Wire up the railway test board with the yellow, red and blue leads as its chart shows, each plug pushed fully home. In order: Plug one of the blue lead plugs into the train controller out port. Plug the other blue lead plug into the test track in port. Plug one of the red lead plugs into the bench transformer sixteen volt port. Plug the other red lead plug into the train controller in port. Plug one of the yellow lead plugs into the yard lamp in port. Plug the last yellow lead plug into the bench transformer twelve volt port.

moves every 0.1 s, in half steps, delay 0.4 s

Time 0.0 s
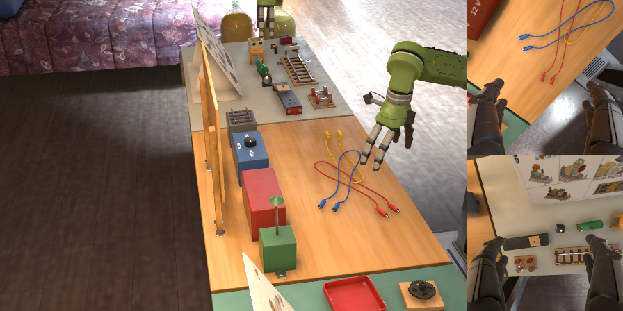C531 R514686771493599492496507600126t518426647i518574647m482574647r482426647e587623741 L584701570491599506569502572126t518574647i518426647m482426647r482574647e655658603

R503498498 L502500499
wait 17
L503498498t500499500i500501500m500501500r500499500
R503498493502504503500t500506500i500494500m500494500r500506500 L501496494495498503500t500494500i500506500m500506500r500494500
R506498487505512504500t500512500i500489500m500489500r500511500 L498494489490496507500t500488500i500512500m500512500r500488500
R511498476510522508500t500511500i500489500m500489500r500511500 L494492483479494511500t500489500i500511500m500511500r500489500
R513496465512532511500t500509499i500490499m500490499r500510499 L489488476466492517500t500491500i500511500m500511500r500489500
R518500455514544517500t500506500i500489500m500489500r500511500 L483484466456486524500t500494500i500511500m500511500r500489500
R522498445515552524500t500505500i500489500m500489500r500511500 L478480459447482529500t500495500i500511500m500511500r500489500
R526500440514558529500t500505500i500488500m500488500r500512500 L478476455445480533500t500495500i500511500m500511500r500489500
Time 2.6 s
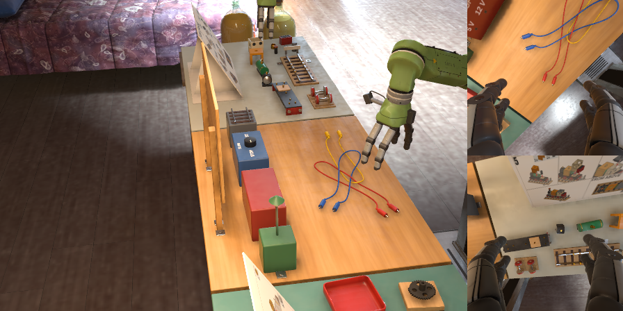C531 R514687771492599493498506600124t518430647i518570647m482570647r482430647e589626739 L584701569490599503568505573123t518570647i518430647m482430647r482570647e656659603

R526498438511560531500t500507500i500489498m500489498r500511498 L478474455448480534500t500493500i500511497m500511497r500489497
R528500437506560532500t500508500i500489493m500489493r500511493 L479476461466476529500t500492500i500511493m500511493r500489493
R529500438503558534500t500508500i500488487m500488487r500512487 L482480469488474522500t500492500i500512487m500512487r500488487
R531502437498556537500t500509497i500488486m500488486r500512486 L488486477503480512500t500491497i500512487m500512487r500488487
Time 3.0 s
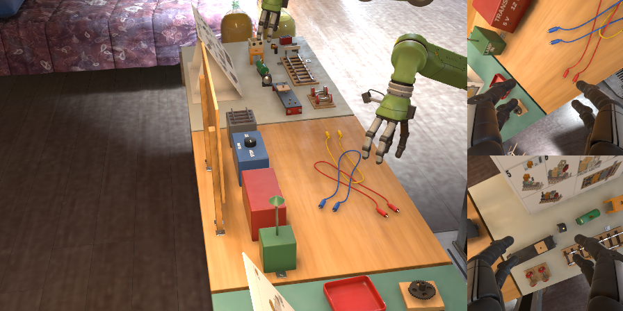C531 R517686762479598508529498596095t518443647i518554647m482554647r482446647e600640729 L579697562476593472558537572094t518557647i518447647m482447647r482553647e662665607

R534504438493556538500t500509493i500489491m500489491r500511491 L492490484508488505500t500491493i500511491m500511491r500489491
R536504438487556539500t500509490i500490496m500490496r500510496 Lt500491490i500510496m500510496r500490496
R536506438483556540500t500511487i500494499m500494499r500506499 L503498498502498499500t500489487i500508499m500508499r500492499
R538506437477554539500t500511491i500495500m500495500r500506500 Lt500490490
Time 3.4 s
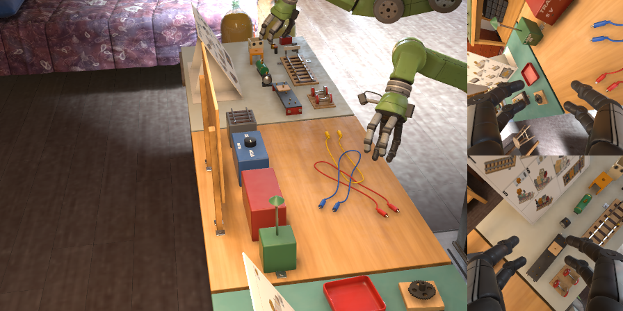C531 R522686750464590525566505575069t518452647i518538640m482538640r482462640e615654717 L575692553466577446536563568069t518548647i518462640m482462640r482538640e665669609

R538508437473552536500t500508495i500497500m500497500r500503500 L503498501t500492495
R538510437468552535500t500506499 Lt500494499
R536512438463550536500t500505500 Lt500495500
R537512436457550533500t500505500 Lt500495500
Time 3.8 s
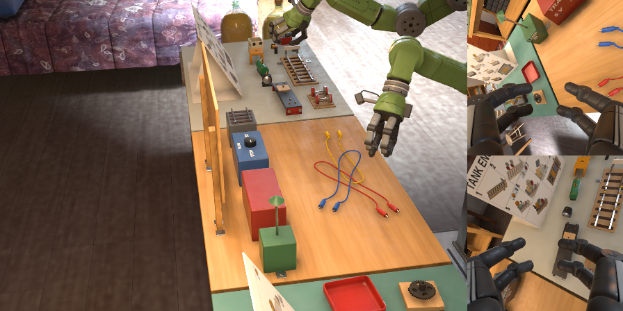C531 R528686738452580536585531543044t518465636i518525631m482525631r482475631e630664709 L573691551468579447531561572043t518534636i518475631m482475631r482525631e662669608

R539512435453548530500
R539512435451548527500
R537514436449546524500
R536512434446546520500
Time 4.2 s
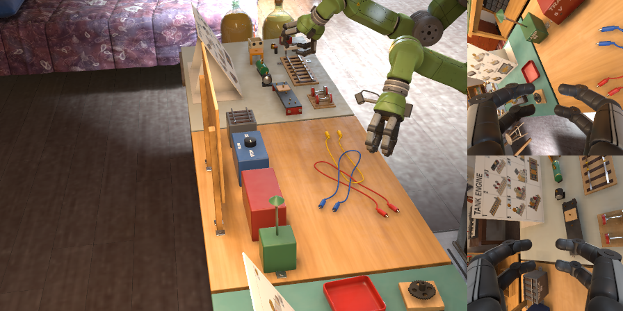C531 R536688725446575538581558501031t518475631i518523631m482523631r482478631e641670706 L574691551468579447531561573031t518525631i518478631m482478631r482522631e662668607

R535512437447544518500
R531510444452538514500
R526508455459530510500
R518504469473520506500
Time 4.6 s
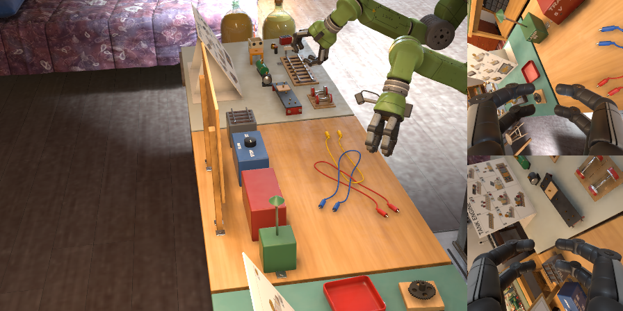C531 R543690712442575532563566460028t518478631i518522631m482522631r482478631e649673706 L574691551468579447531561573028t518522631i518478631m482478631r482522631e662668607

R511502481483512504500
hold
R503500498497502499500
hold
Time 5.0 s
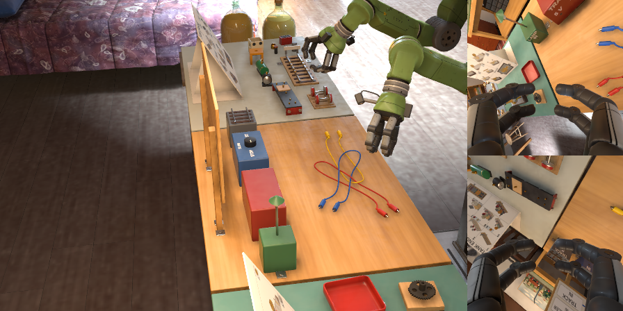C531 R549693700441578522539551423028t518478631i518522631m482522631r482478631e654674707 L574691551468579447532561573028t518522631i518478631m482478631r482522631e662668607

hold
hold
hold
R504498502
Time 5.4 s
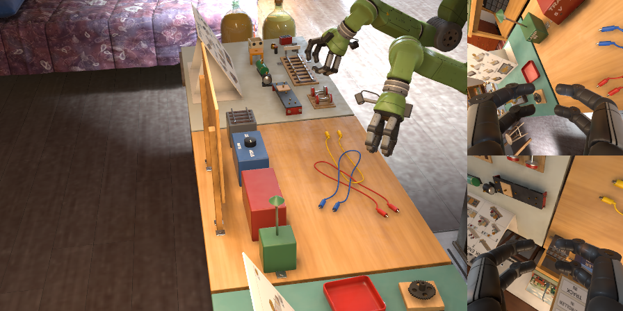C531 R551693696441579519531544415028t518478631i518522631m482522631r482478631e655675707 L574691551468579447532561573028t518522631i518478631m482478631r482522631e662668607

L504496502
hold
R503498501
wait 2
B502503500
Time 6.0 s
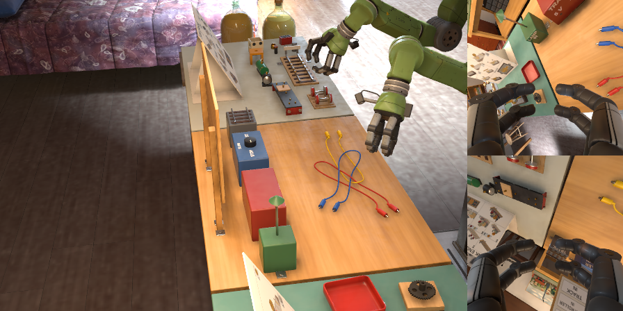C531 R551693696441579519531543415028t518478631i518522631m482522631r482478631e655675707 L574691551468579447531561573028t518522631i518478631m482478631r482522631e662668607

B507513500
B514527500
L499504491 B521541500
B525549500
B527552501
B526549501
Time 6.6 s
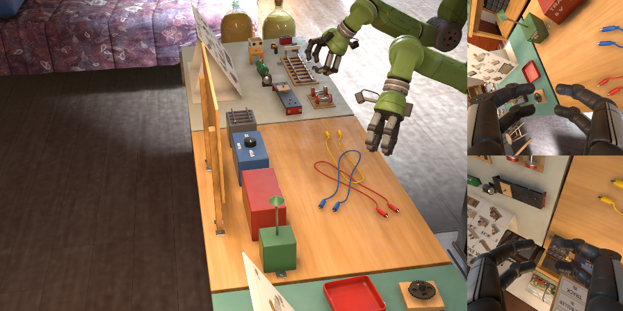C531 R551693696441579519531543415028t518478631i518522631m482522631r482478631e654675705 L574690551468579447531561572028t518522631i518478631m482478631r482522631e661668606

B522542500
R506500513498500501500 B515530500
R508498516 B507515500
hold
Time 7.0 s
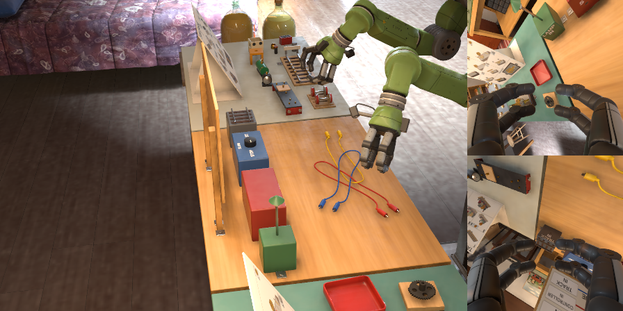C531 R545693677441579519531543415028t518478631i518522631m482522631r482478631e647675686 L567690532468579447531561572028t518522631i518478631m482478631r482522631e654668586

hold
hold
hold
hold
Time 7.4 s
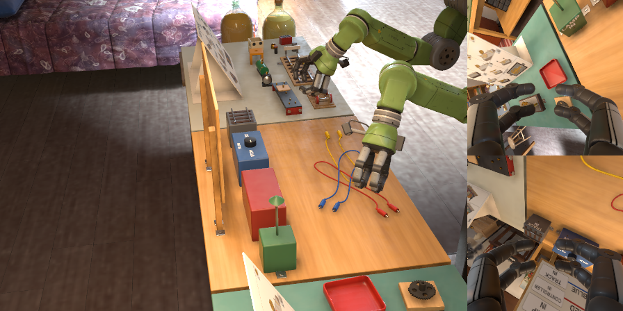C531 R538693659441579519531544416028t518478631i518522631m482522631r482478631e642675672 L560691514468579448531561573028t518522631i518478631m482478631r482522631e650668572

hold
hold
hold
hold
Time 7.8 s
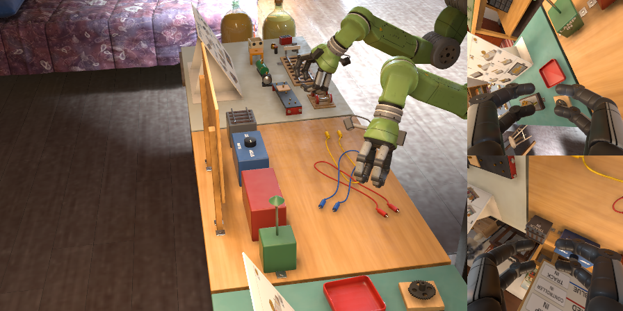C531 R539693662441579518531543415028t518478631i518522631m482522631r482478631e642675672 L562690517468579447531562572028t518522631i518478631m482478631r482522631e649668572

hold
R501502502 L501502502
R500512500e500514500 L500514500e500514500
R502528499e500530500 L502530499e500530500
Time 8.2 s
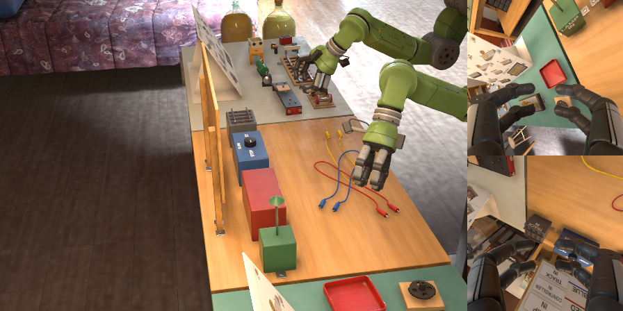C531 R538693660441579519531544416028t518478631i518522631m482522631r482478631e642675672 L561691515468579447531561573028t518522631i518478631m482478631r482522631e649668572

R502544499e500542500 L502544499e500542500
R503550501e503546501 L503550501e503546501
R503550501e503546501 L503548501e501546502
R503540501e500544500 L501538502e500544500
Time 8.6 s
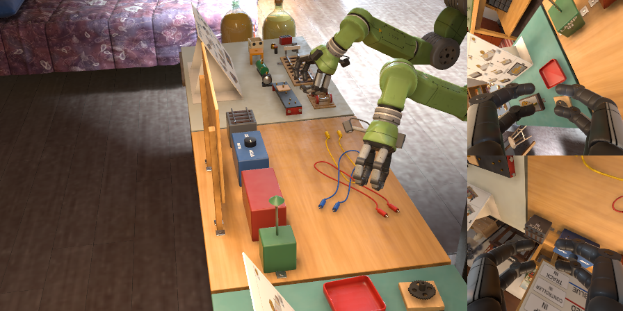C531 R538694660441579519531543415028t518478631i518522631m482522631r482478631e642675672 L561692516468579447531561573028t518522631i518478631m482478631r482522631e649669572

R501524502e496534498 L501522502e496534498
R501506502
hold
hold
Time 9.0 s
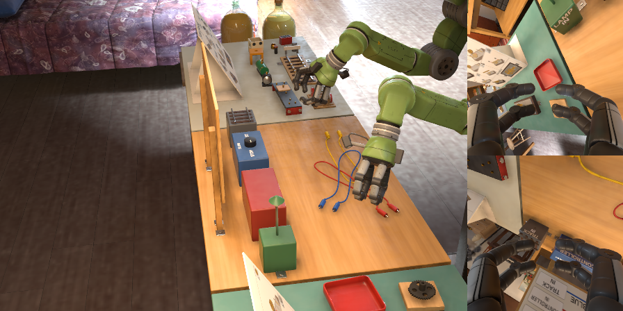C531 R538704660441579519531543415028t518478631i518522631m482522631r482478631e642685672 L561702515468579447532561573028t518522631i518478631m482478631r482522631e650678572

hold
hold
R500498493500498500500
R498498482498496501500
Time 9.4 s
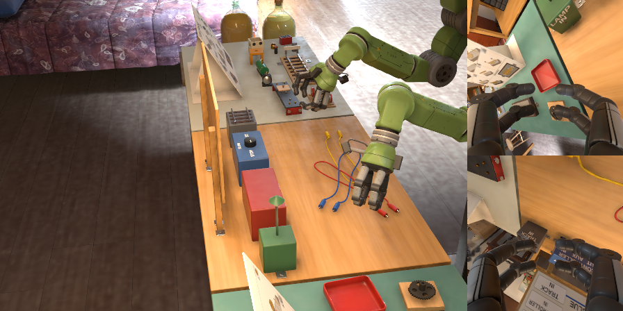C531 R538707660441579519531543415028t518478631i518522631m482522631r482478631e642689672 L561705516468579447531561573028t518522631i518478631m482478631r482522631e649683572

R498498463497490502500
R497500444495486503500
R500504426493484504500
R506510413493480504500
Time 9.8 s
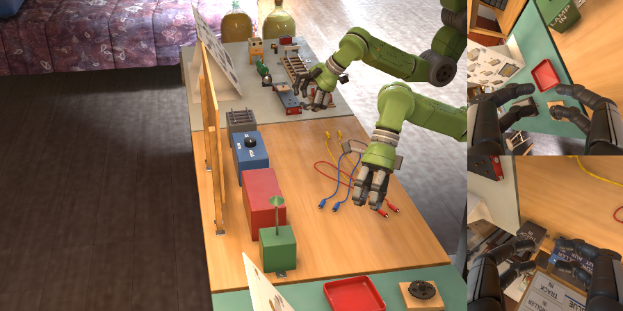C531 R538707659441579518532543416028t518478631i518522631m482522631r482478631e642689672 L561705516468579447531561573028t518522631i518478631m482478631r482522631e649683572

R510516405495478503500
R515520402496478500500
R520524402496478498500
R523526407497478495500
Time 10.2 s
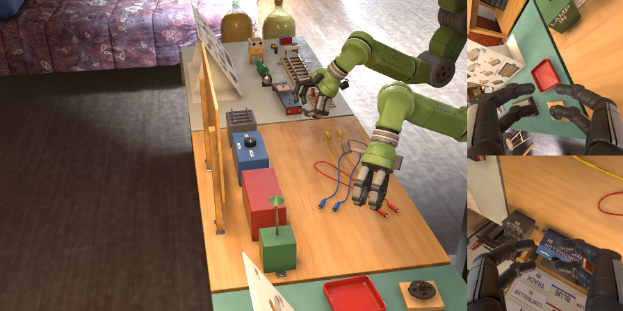C531 R537708646438578510539541418028t518478631i518522631m482522631r482478631e640689671 L561705516468579447531561573028t518522631i518478631m482478631r482522631e649683572

R526528407497478492500
R528530408500480488500
R530532409503480486500
R532534410504480483500
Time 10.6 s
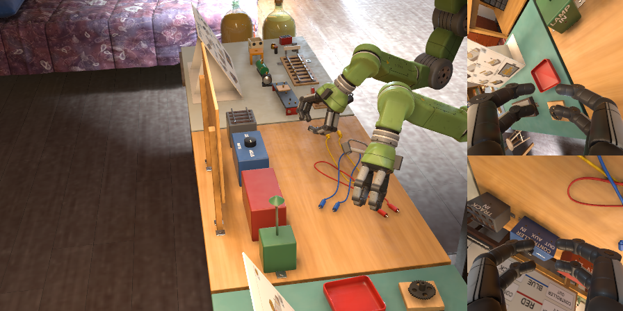C531 R540712626437578498551539424028t518478631i518522631m482522631r482478631e638690670 L561705516468579447531561573028t518522631i518478631m482478631r482522631e649683572

R536538412502482482500
R538540416503484479500
R540544422503484479500
R542544428503484479500
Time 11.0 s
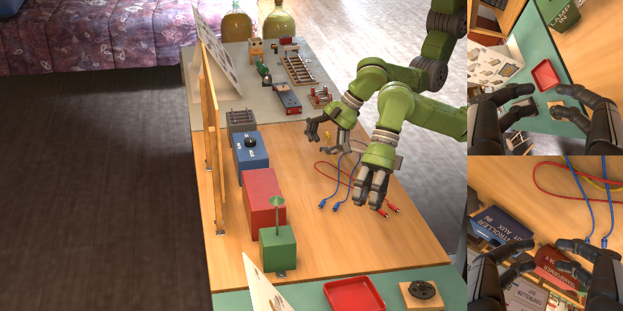C531 R545718609444582492563536431028t518478631i518522631m482522631r482478631e633690664 L561705516468579447531561573028t518522631i518478631m482478631r482522631e649683572

R540542443502486482500
R533536459502488484500
R524528478500490488500
R517516489499494491500
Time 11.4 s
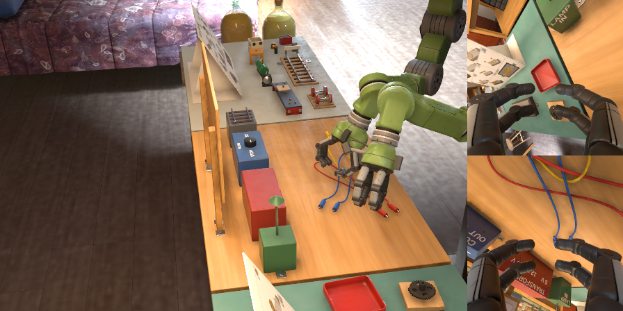C531 R554728589458590489576528441028t518478631i518522631m482522631r482478631e628689656 L561705515468579447531561573028t518522631i518478631m482478631r482522631e649683572

R509508499
hold
hold
R501498502
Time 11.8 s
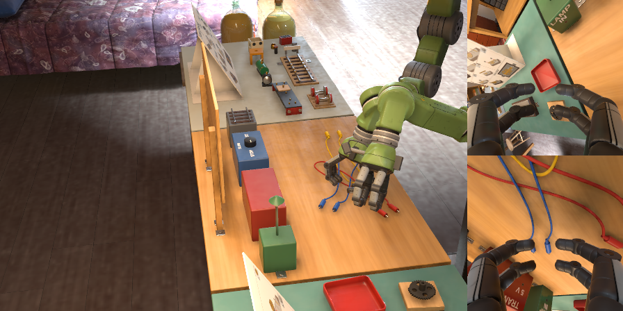C531 R560736581468594487583521448028t518478631i518522631m482522631r482478631e625688650 L561705515468579447531561573028t518522631i518478631m482478631r482522631e649683572

hold
R500502500502500496500
R497504499503500491500
R493512497507500481500
R490520495511500474500
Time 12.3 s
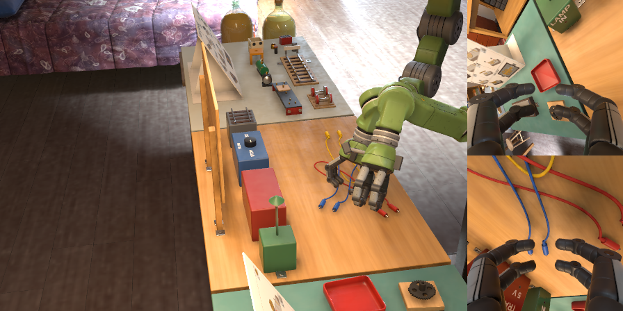C531 R561736581470595487583520448028t518478631i518522631m482522631r482478631e625688650 L561705515468579447531561573028t518522631i518478631m482478631r482522631e649683572

R488530493514500470500
R490534495514500470500
R494530499508500476500
R497520499505500485500
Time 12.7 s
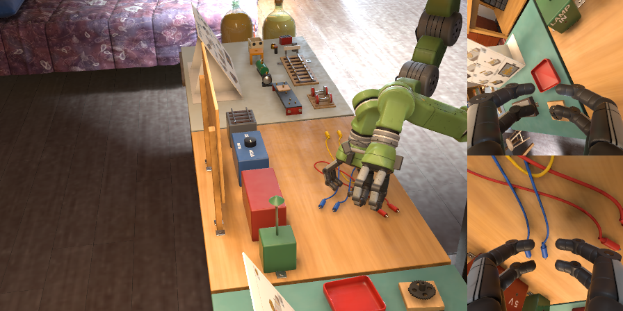C531 R560738580479597491585514449028t518478631i518522631m482522631r482478631e622686647 L561705515468579447531561573028t518522631i518478631m482478631r482522631e649683572

R507512500503500493500
R512506497
R515506497
R512508497
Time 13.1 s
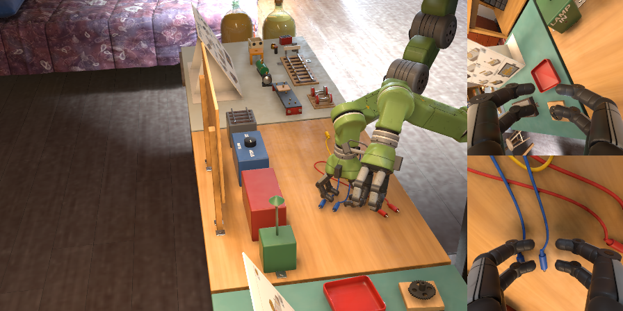C531 R558745579497600499586502450028t518478631i518522631m482522631r482478631e612681638 L561705515468579447531561573028t518522631i518478631m482478631r482522631e649683572

R509510499
R504510500
R503506501
hold
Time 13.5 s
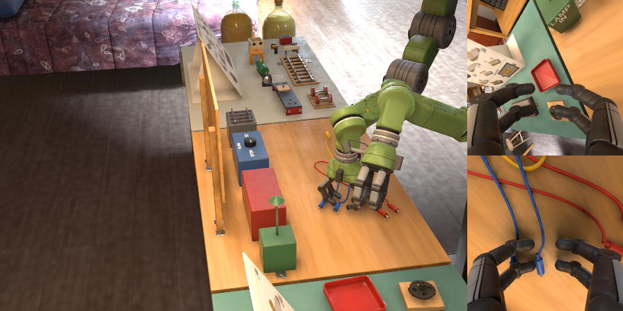C531 R560747578500600500586500450028t518478631i518522631m482522631r482478631e611680637 L561705515468579447531561573028t518522631i518478631m482478631r482522631e649683572

hold
Rt500501500i500497500m500497500r500503500
R502502503t500504500i500495500m500495500r500505500
hold
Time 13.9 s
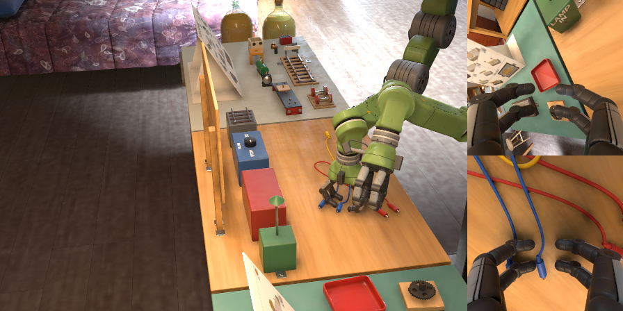C531 R561748578500600500586501450028t518478631i518522630m482522630r482478631e611680636 L561705515468579447531561573028t518522631i518478631m482478631r482522631e649683572

Rt500504500i500495500m500495500r500505500
Ri500495500m500495500r500505500
Rt500503500r500505500
Rt500503500i500496500m500495500r500505500
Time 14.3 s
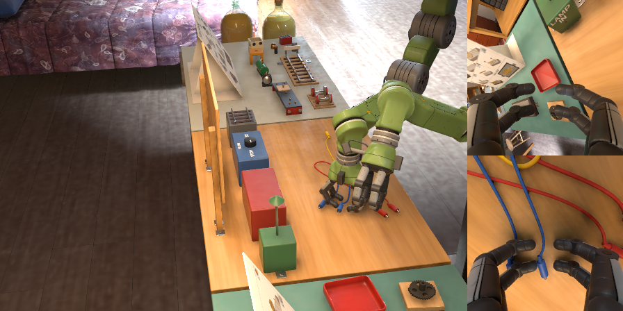C531 R561748578500600500586500450022t518481631i518519630m482519630r482481630e611680636 L561705515468579447531561573028t518522631i518478631m482478631r482522631e649683572

Rt500504500i500496500m500496500r500505500
Rt500504500i500496500m500501500r500499500
Rt500504500i500496500m500501500r500499500
Rt500504500i500496500
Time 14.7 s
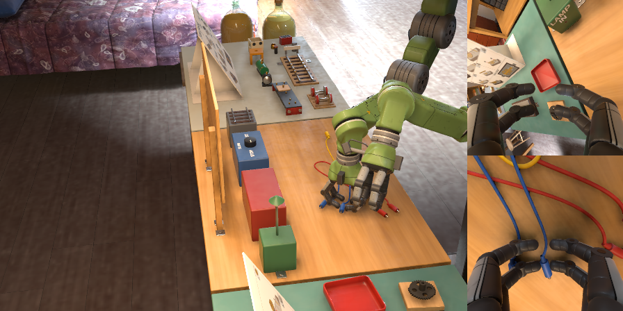C531 R561748578500600500586500450014t518484630i518514630m482514630r482486630e611680636 L561705515468579447531561573028t518522631i518478631m482478631r482522631e649683572

Rt500504500i500496500
Rt500504500i500495500
Rt500503500
Rt500504500i500495500
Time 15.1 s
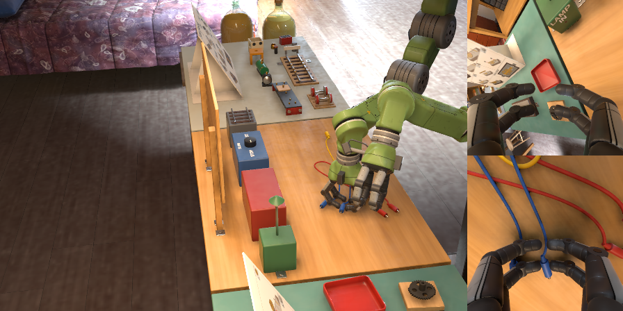C531 R561748578500600500586500450006t518488630i518510630m482514630r482486630e611681637 L561705515468579447531561573028t518522631i518478631m482478631r482522631e649683572

Ri500495500
Rt500502498i500495497m500496498r500505498
Rt500509493i500485490m500485492r500515492
Rt500515487i500477481m500477484r500524484
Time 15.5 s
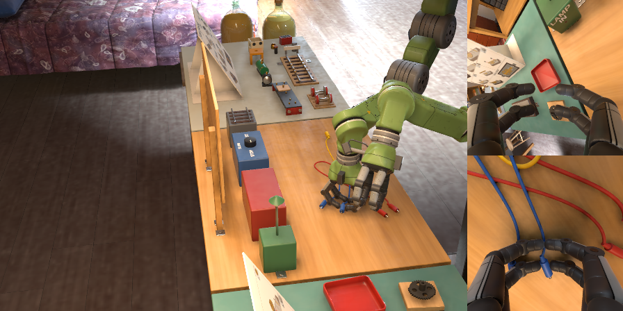C531 R561748578500600500586500450000t518492631i518507631m482514631r482486631e611680637 L561705515468579447531561573028t518522631i518478631m482478631r482522631e649683572

Rt500518486i500474479m500475482r500525482
Rm500476483r500524483
hold
hold
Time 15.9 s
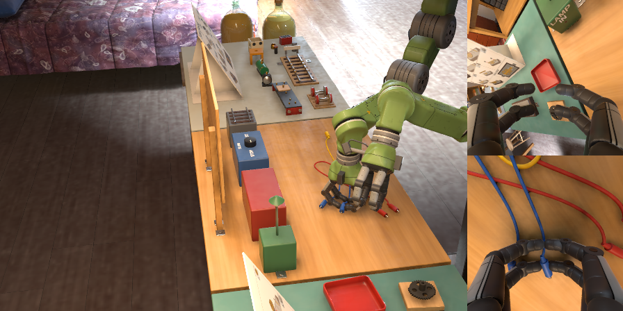C531 R561748578500600500586500450000t518492631i518506631m482512630r482488630e611680636 L561705515468579447531561573028t518522631i518478631m482478631r482522631e649683572

R501494502
R501486502
R498470501499502506500
R496458505496506512500
R492444510494510523500
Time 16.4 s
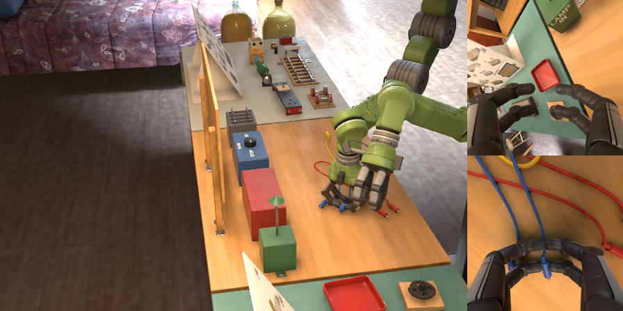C531 R561748578500600500586500450000t518493631i518506630m482511629r482489629e611680636 L561705515468579447531561573028t518522631i518478631m482478631r482522631e649683572

R489438519492516532500
R483438530487522539500
R477446541483526544500t500518486
R470458550482528545500
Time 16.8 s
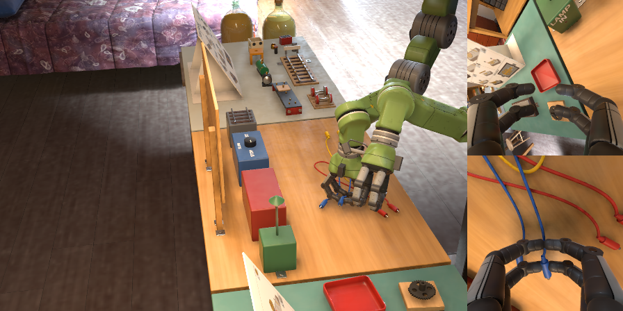C531 R560742578494600499585504447000t518493631i518506631m482511629r482489629e613681638 L561705515468579447531561573028t518522631i518478631m482478631r482522631e649683572

R468470557479530545500i500474479
R465480563475534538500
R463490564471536528500
R463498564472540511500r500524484
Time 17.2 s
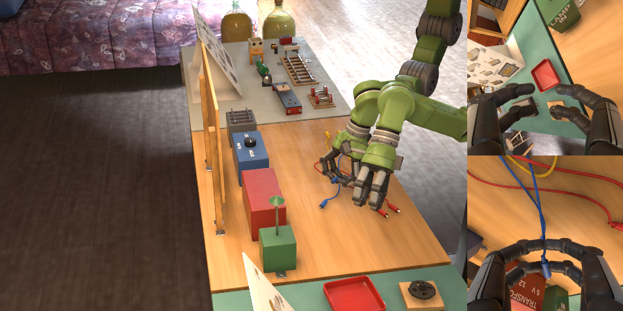C531 R555730584466594492572521433000t518493631i518506631m482511629r482489629e622686647 L561705515468579447531561573028t518522631i518478631m482478631r482522631e649683572

R465506563474542493500
R464512562481540474500
R463518560488534460500
R459522555496530453500
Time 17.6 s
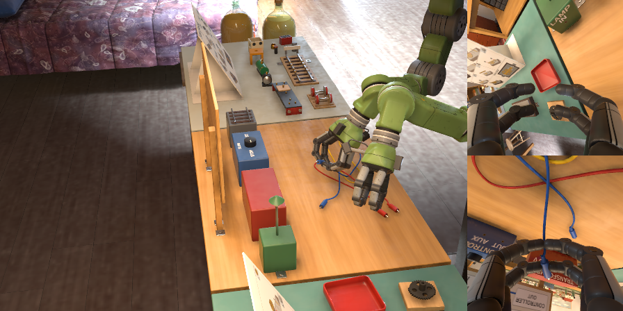C531 R547726597443581487548520415000t518493631i518506631m482511629r482489629e631691660 L561705515468579447531561573028t518522631i518478631m482478631r482522631e649683572

R458526549499528451500
R455532537502526451500
R454534528504524455500
R456530517507520462500
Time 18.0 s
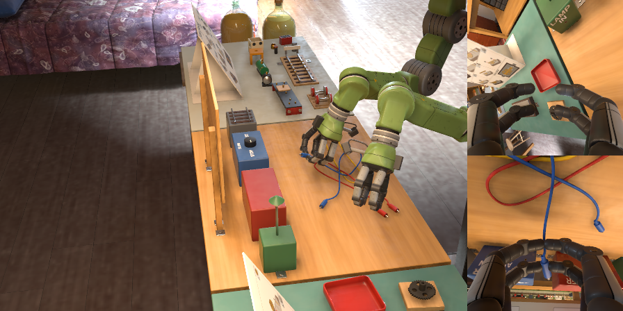C531 R540729608454588490527503404000t518493631i518506631m482511629r482489629e628691661 L561705515468579447531561573028t518522631i518478631m482478631r482522631e649683572

R464522507506514472500
R477514501504508483500
R486506500500504493500
R496502500
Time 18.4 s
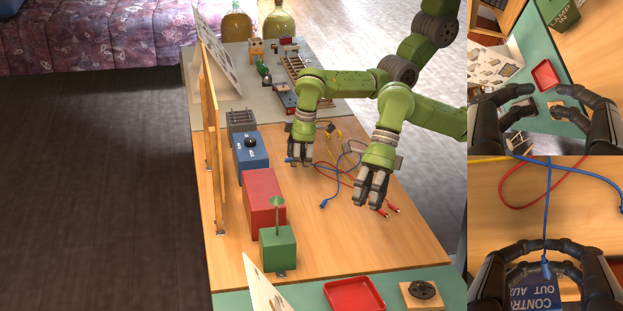C531 R530737616489599497507498400000t518493631i518506631m482511629r482489629e608684654 L561705515468579447531561573028t518522631i518478631m482478631r482522631e649683572

R498498501
hold
hold
hold
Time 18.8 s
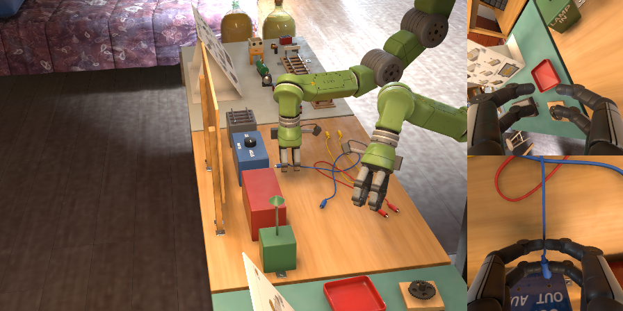C531 R525740617500600500501500400000t518493631i518506631m482511629r482489629e596678650 L561705515468579447531561573028t518522631i518478631m482478631r482522631e649683572

R501500502
hold
hold
hold
hold
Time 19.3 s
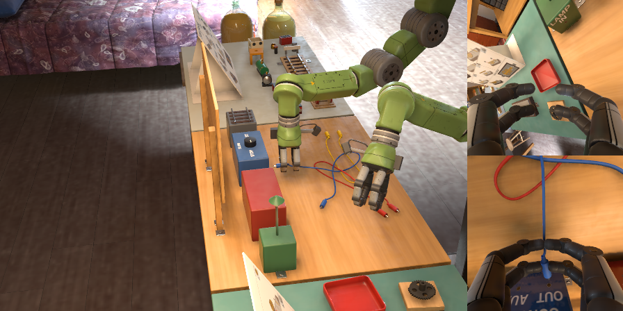C531 R525740617500600500501500400000t518493631i518506631m482511629r482489629e595677650 L561705515468579447531561573028t518522631i518478631m482478631r482522631e649683572

hold
R496500500502504499500
R490502499502506499500
R487500499502506499500
R487500499
R488498500
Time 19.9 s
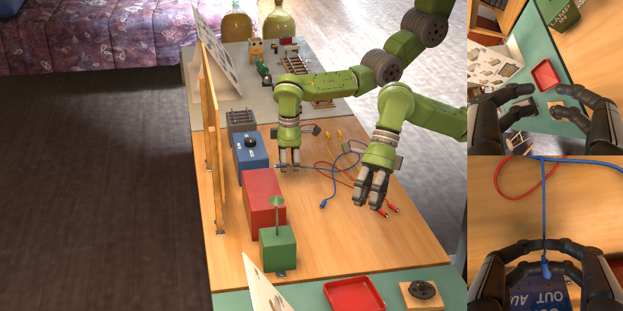C531 R525740617500600500501500400000t518493631i518506631m482511629r482489629e595678650 L561705515468579447531561573028t518522631i518478631m482478631r482522631e649683572

R488498500
R490496499
R490496499
R488496500
